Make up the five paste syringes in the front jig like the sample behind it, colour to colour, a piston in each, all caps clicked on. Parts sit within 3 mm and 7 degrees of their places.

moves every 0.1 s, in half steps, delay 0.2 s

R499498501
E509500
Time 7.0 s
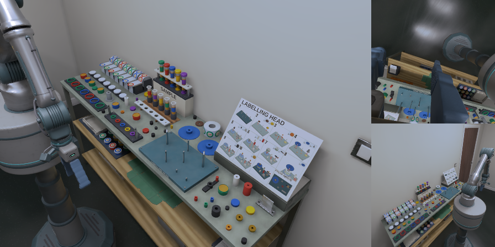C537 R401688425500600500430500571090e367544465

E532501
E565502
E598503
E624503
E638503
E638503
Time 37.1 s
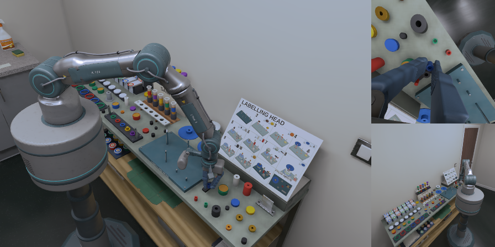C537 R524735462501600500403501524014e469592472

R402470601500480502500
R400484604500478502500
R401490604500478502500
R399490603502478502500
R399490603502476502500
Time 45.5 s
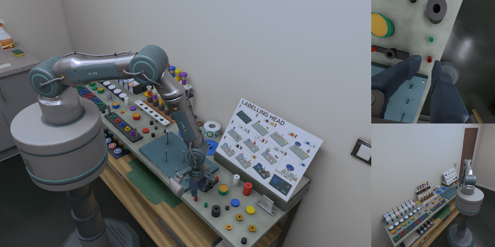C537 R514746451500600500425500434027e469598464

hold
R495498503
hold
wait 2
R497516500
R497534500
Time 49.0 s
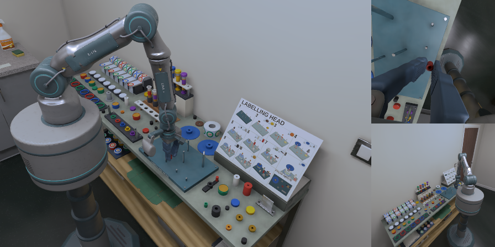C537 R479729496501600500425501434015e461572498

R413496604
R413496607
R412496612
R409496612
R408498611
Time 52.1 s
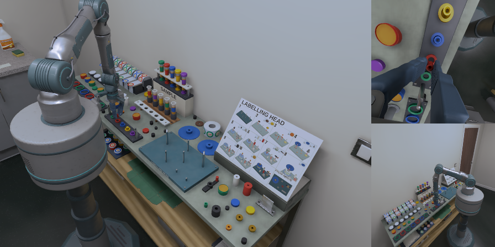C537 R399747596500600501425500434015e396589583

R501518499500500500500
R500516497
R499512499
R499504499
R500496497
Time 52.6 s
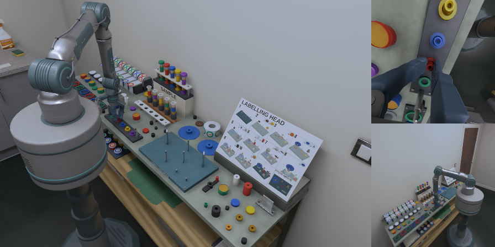C537 R399753596500600500425500434015e396595584

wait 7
R500496497500500500513
hold
hold
R500498497
hold
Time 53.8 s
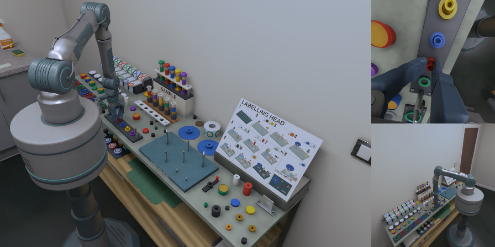C537 R399752596500600500425500434028e396594584

hold
R500482494
R501454490
R514428475
R537416450
R561424426
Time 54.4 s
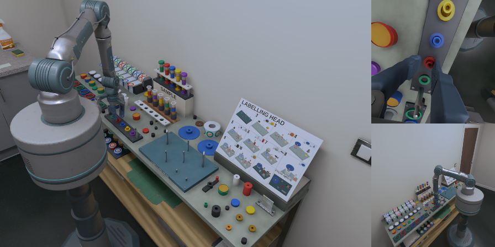C537 R400744594500600500425500434028e397586581

R575444406
R584466396
R587482393
R587490393
R586492392
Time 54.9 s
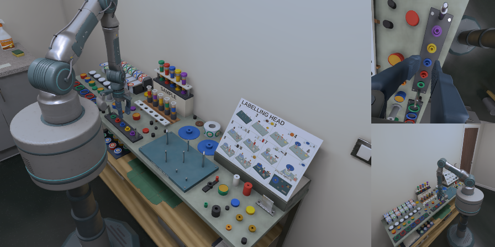C537 R420732570500600501425500434028e418573566

R587494390
R587496390
R587498390
R587498393
R587496393
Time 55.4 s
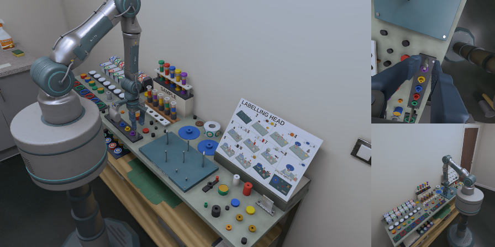C537 R441730545500600501425500434028e444571542

R587496393
R586496394
R587496396
R579496402
R570496412
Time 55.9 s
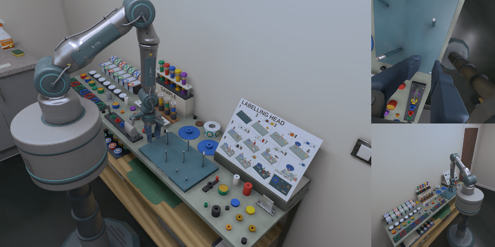C537 R467729513500600500425500434028e458571511

R568496418
R576494412
R582494402
R584496396
R584496393
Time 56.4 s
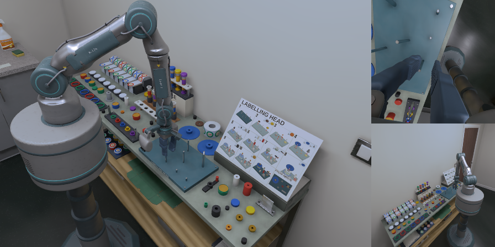C537 R484729492500600500425500434028e462573489

R584496393
R584498396
R584506396
R583516397
R575538406
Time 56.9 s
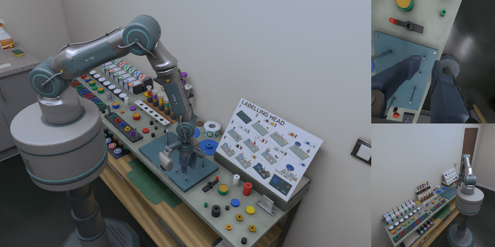C537 R510729461500600500425500434028e465582470

R566560420
R544570448500500497500
R520566475
R504542496
R499516501
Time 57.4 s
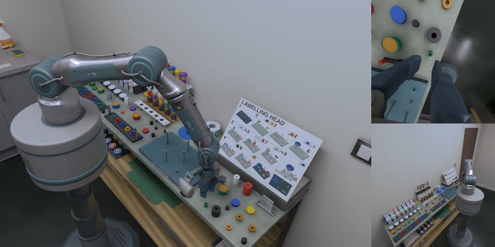C537 R525743443500600501425500434028e470603460

hold
hold
hold
hold
R495496503
R496496504
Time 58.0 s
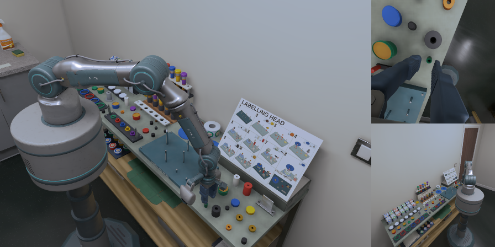C537 R525746443501600500425501434028e470605460

R497496503
hold
hold
R497516500
R497534500
R497544500
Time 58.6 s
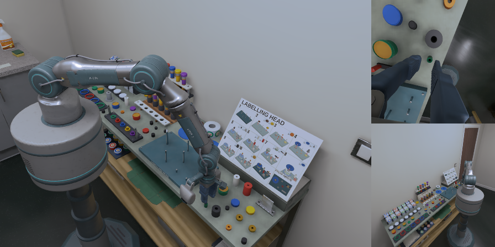C537 R525746443501600500425501434028e470606460

R497542500
R499530501
R502516504
hold
hold
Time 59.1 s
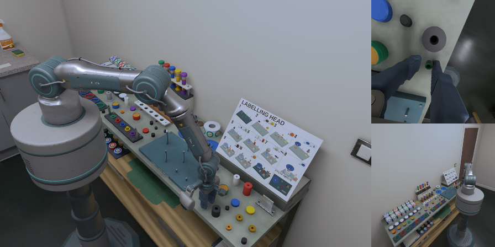C537 R525756443501600500425501434028e472615460

hold
hold
R497496500500500500484
hold
hold
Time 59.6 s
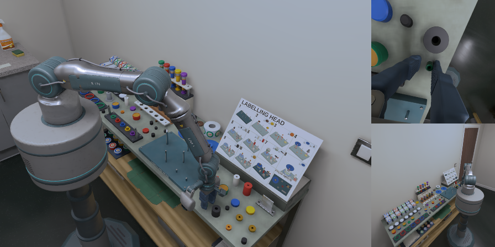C537 R525757444500600500425500434018e472615460

hold
R497492500
R496468502
R492436506
R477408525
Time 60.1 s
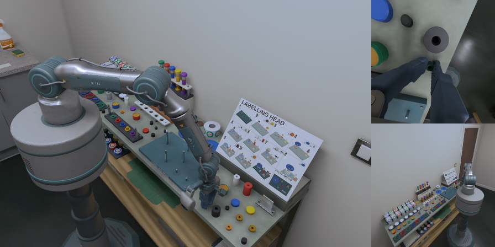C537 R525753444501600500425501434014e471613460

R459396546
R438408570
R422432588
R414460600
R410476604
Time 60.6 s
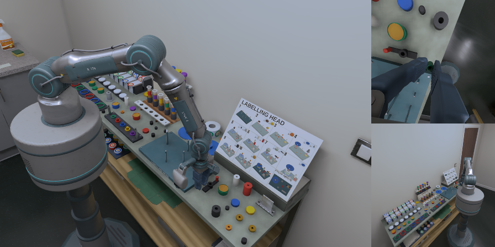C537 R513732458501600500425501434014e466586469

R407488607
R407494608
R407498608
R407496605
R406496606
